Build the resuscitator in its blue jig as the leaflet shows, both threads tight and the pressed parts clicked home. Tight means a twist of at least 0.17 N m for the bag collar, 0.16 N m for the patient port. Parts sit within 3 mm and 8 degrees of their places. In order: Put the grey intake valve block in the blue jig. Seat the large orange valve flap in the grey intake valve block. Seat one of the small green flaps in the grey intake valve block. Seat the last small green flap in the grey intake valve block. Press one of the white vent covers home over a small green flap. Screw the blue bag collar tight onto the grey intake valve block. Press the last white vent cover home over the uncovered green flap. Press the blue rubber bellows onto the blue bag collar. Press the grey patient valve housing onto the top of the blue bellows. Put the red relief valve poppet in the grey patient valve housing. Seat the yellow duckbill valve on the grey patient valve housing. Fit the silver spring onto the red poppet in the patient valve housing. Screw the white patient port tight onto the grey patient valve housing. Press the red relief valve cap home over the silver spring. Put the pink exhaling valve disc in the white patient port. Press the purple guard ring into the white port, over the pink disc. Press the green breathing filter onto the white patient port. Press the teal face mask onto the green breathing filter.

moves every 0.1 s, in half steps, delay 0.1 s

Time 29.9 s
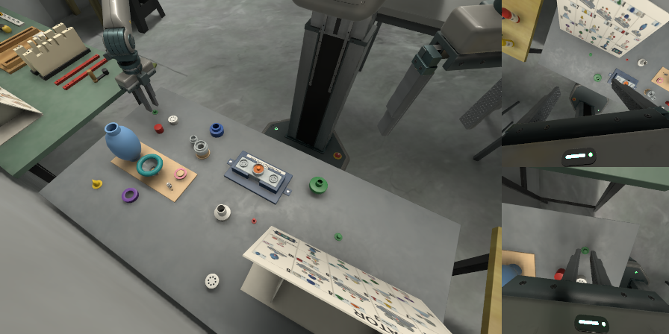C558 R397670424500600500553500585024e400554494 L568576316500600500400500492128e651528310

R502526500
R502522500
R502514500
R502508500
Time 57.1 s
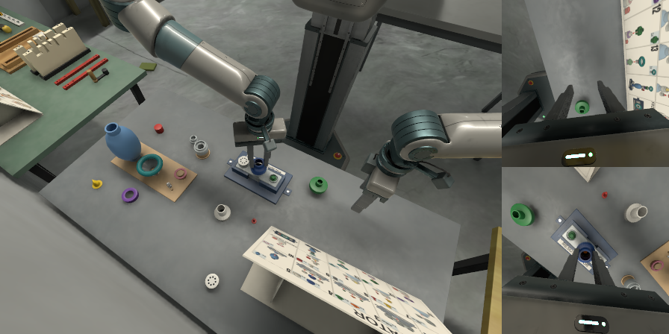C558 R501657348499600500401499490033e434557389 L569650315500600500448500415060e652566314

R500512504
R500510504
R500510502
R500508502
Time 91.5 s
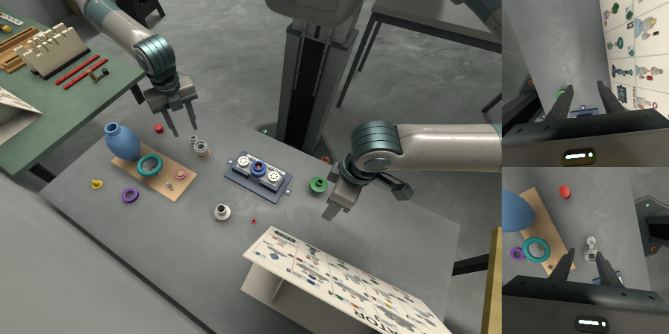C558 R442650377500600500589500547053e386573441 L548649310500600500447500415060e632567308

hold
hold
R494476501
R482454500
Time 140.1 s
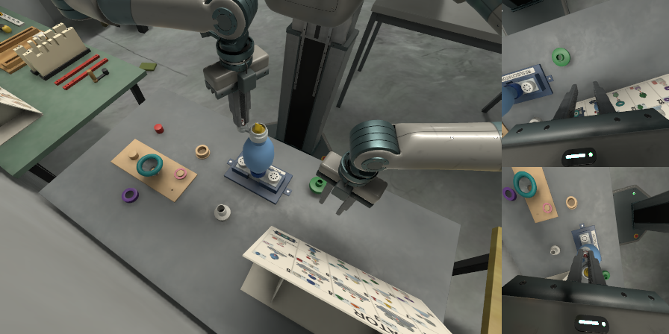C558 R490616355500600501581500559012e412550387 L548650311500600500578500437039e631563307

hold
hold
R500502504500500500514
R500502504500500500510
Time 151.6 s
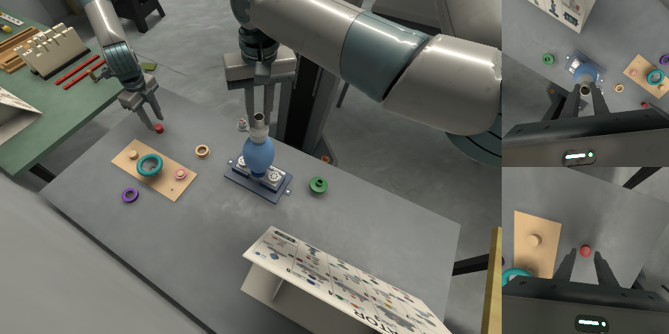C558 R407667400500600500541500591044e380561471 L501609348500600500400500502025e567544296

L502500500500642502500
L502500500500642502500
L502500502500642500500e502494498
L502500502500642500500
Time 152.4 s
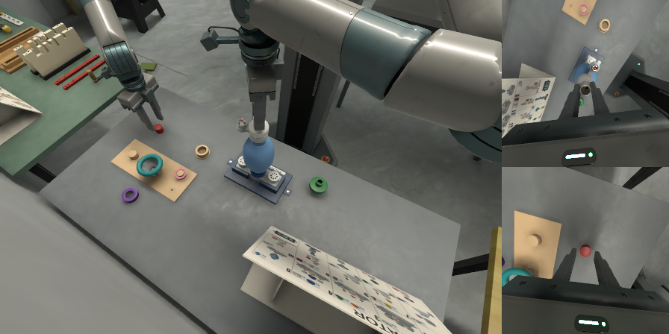C558 R407667400500600500541500591044e381560470 L501609348500600500501500600025e567543296

L504500500500584500515
L504500500500550500509
hold
L502498500
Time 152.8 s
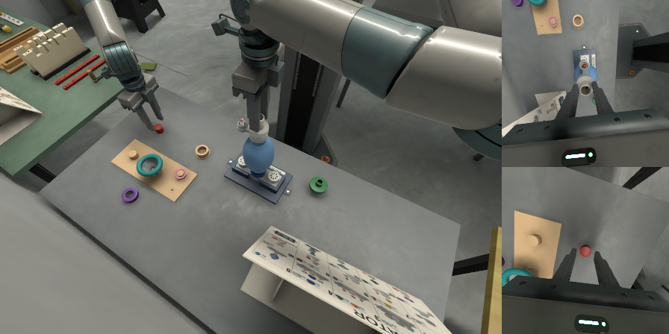C558 R407667400500600500541500591044e380561471 L501609348500600500547500588034e567542296

L502498502500494500500
L502498502500456500500
L502498502500414500500
L502498500500382502500
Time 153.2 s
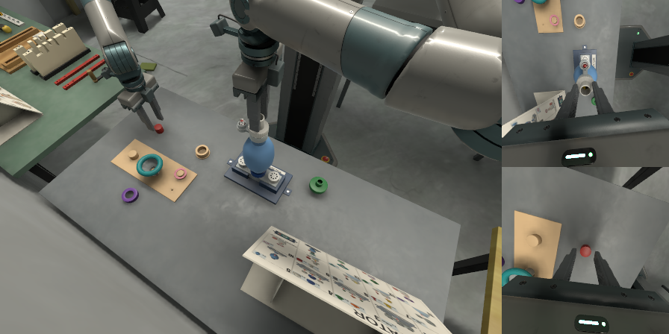C558 R407667400500600500541500591044e380561471 L501609348500600500529500596034e567542296

L502498500500370502500
L504498500502366500500e504506500
L504500500502364500500
L504500500502364500500
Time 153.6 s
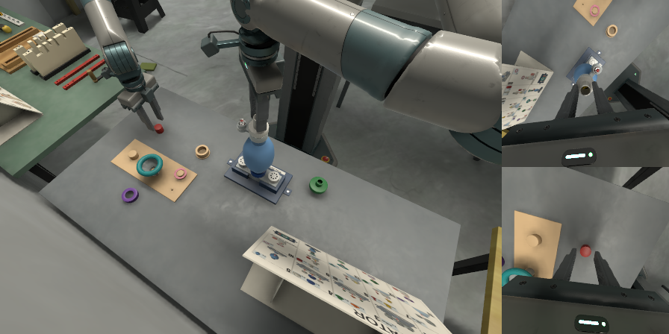C558 R407667400500600500541500591044e380561471 L501609348500600500463500593034e567543296

L502500502500366500500
L502498502500366500500e502504498
L502498500500366500500
L504498500500364500500
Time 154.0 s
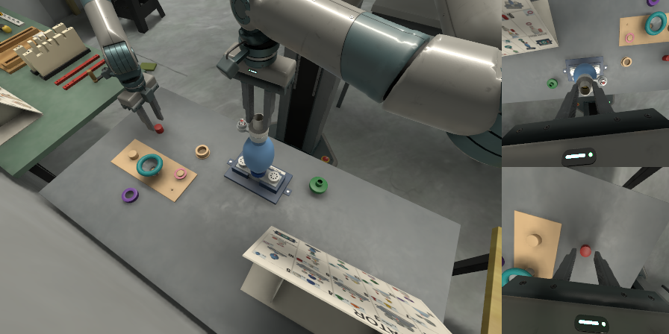C558 R407667400500600500541500591044e381560471 L501609348500600500404500529034e567544296

L504498500500364500500
L504498500500364500500
L502498502500366500500e502508498
L502500502502366500500
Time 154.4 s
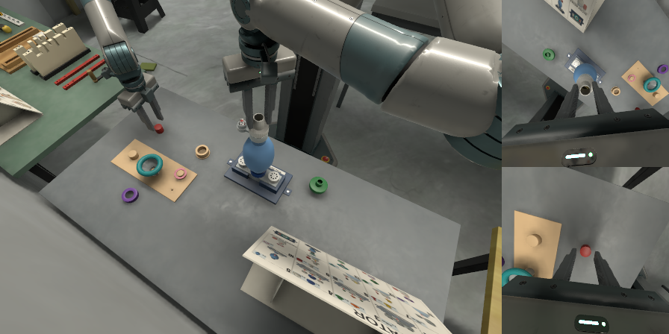C558 R407667400500600500541500591044e381560471 L501609348500600500412500452034e567546296

L502500502500366500500
L504500500500364500500e504506498
L504498500500364500500
L504498500500366500500
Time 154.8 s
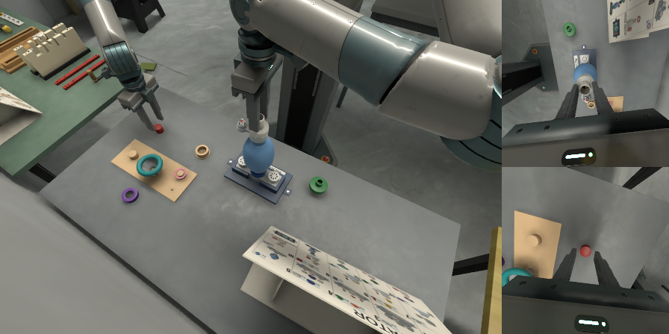C558 R407667400500600500541500591044e381560471 L501610348500600500463500407034e567547296

L502498500500366500500
L502498500500366500500
L502498500500364500500
L502498502500364500500e500504500
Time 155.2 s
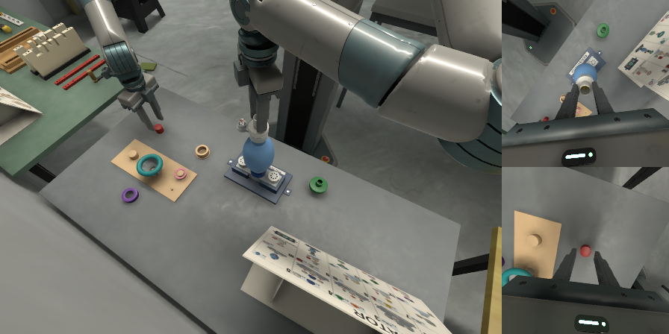C558 R407667400500600500541500591044e380561471 L501609348500600500540500408034e567548296

L504500502500370500500
L504500502500392500500
L504498500500420500500
L502498500500454500500
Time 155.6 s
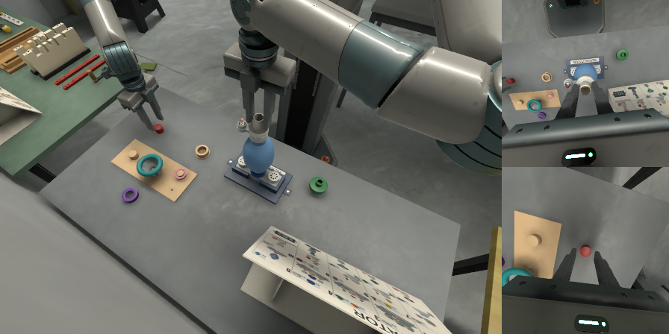C558 R407667400500600500541500591044e380561471 L501609348500600500590500457034e567549296

L502498500500478500500
hold
L504498500500498500466
hold
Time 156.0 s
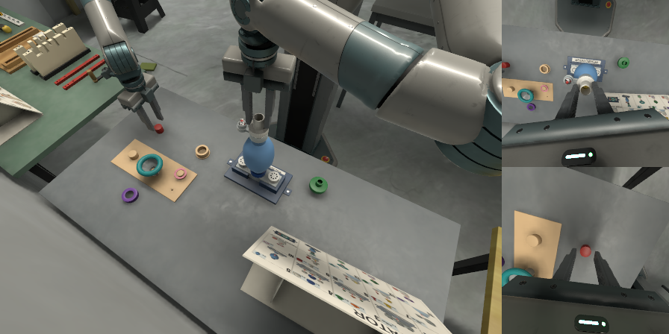C558 R407667400500600500541500591044e380561471 L501609348500600501596500471034e567549296

hold
hold
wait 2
L502500500498542500500
L502500500498584500500
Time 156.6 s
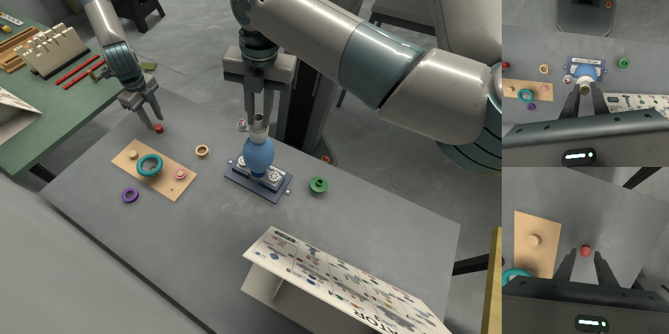C558 R407667400500600500541500591044e380561471 L501609348500600501595501470025e568549296

L502500500498616500500
L502500500500626502500
L504500500500628502500e502492500
L504500500500628502500
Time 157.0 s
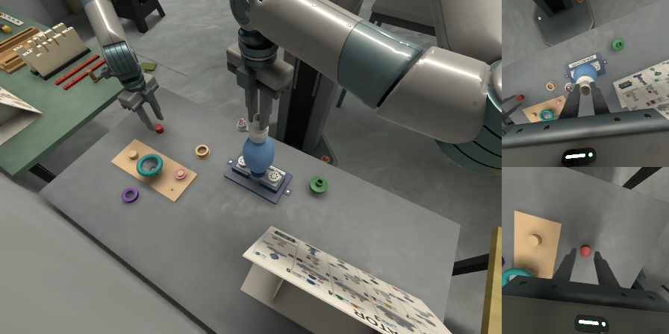C558 R407667400500600500541500591044e380561471 L501609348500600500565500424025e567549296

L502500502500628502500
L502500502500628502500
L502500500500628500500
L502500500500628502500e500488500
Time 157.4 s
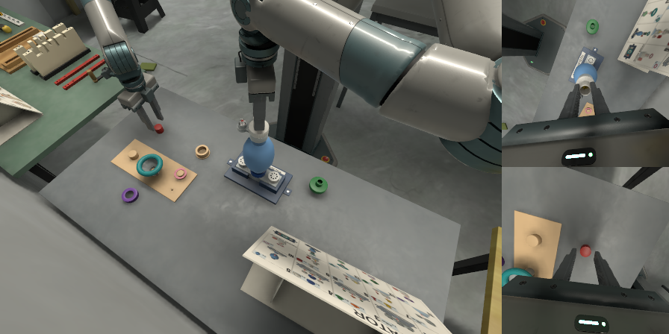C558 R407667400500600500541500591044e381561471 L501610348500600500487500401025e567547296

L502500500500628502500
L502500500500630502500
L502500500500630502500
L502500500500628502500
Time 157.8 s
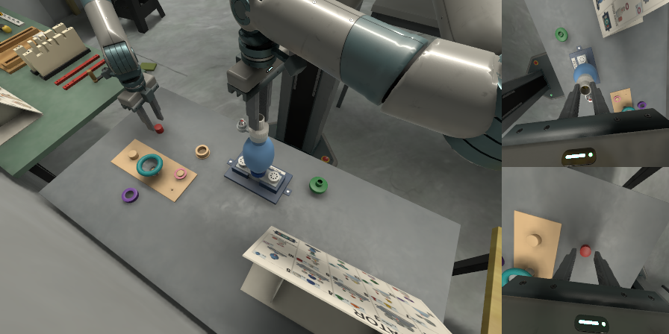C558 R407667400500600500541500591044e380561471 L501610348500600500422500437025e567545296

L502500500500628502500
L502500502500624502500e500490500
L502500502500604502500
L502500502500576502500
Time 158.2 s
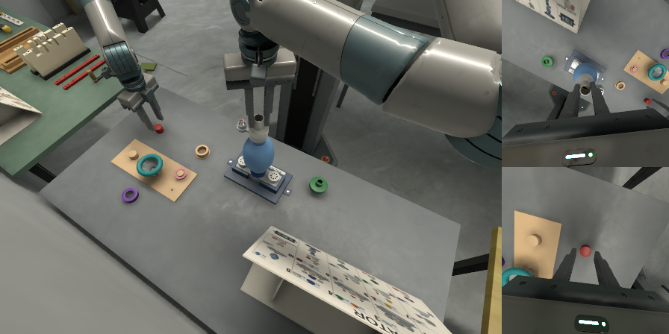C558 R407667400500600500541500591044e380561471 L501610348500600500400500497025e567545296

L502500500500544502500
hold
hold
L502498500500502502500
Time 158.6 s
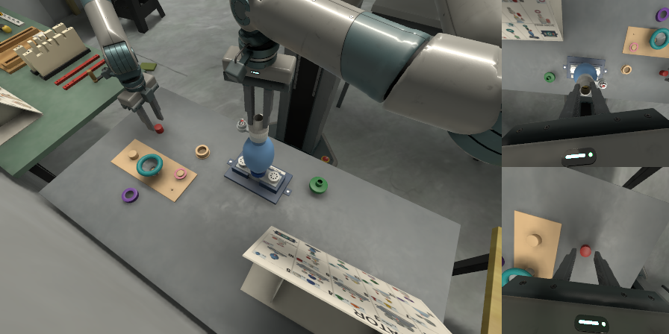C558 R407667400500600500541500591044e380561471 L501610348500600500405500531025e567544296

hold
hold
L502498500500524502504
L502500500500546502500
L502500502500564502500
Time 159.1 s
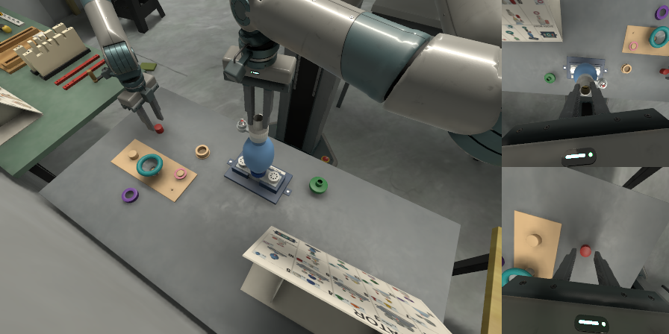C558 R407667400500600500541500591044e380561471 L501610348500600500406500534025e567544296

L502500502500570500500
L502500502500572500500
L502500500500570502500
L504500500500570502500
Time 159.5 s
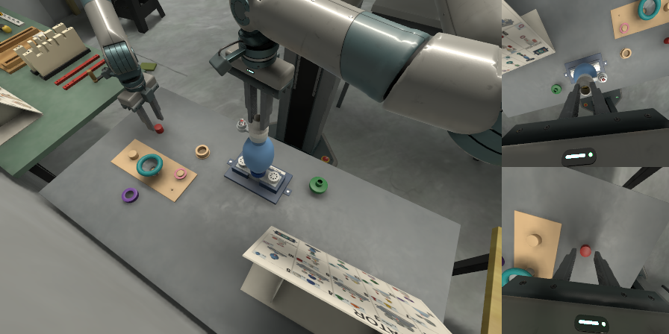C558 R407667400500600500541500591044e380561471 L501610348500600500426500568026e567544296

L504500500500572502500
L502500502500572502500
L502498502500570500500
L502498502500556500500e498492500
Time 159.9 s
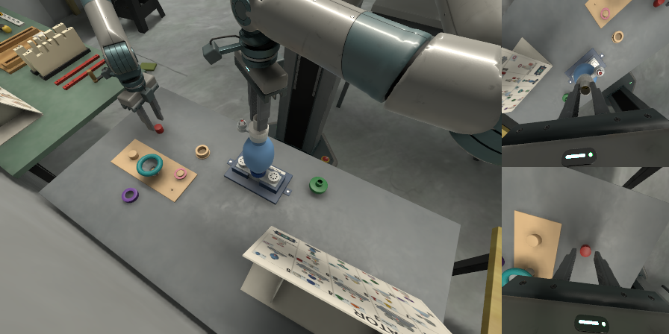C558 R407667400500600500541500591044e380561471 L501610348500600500464500593026e567543296

L502498500500542500500
L502498500500490500500
hold
hold
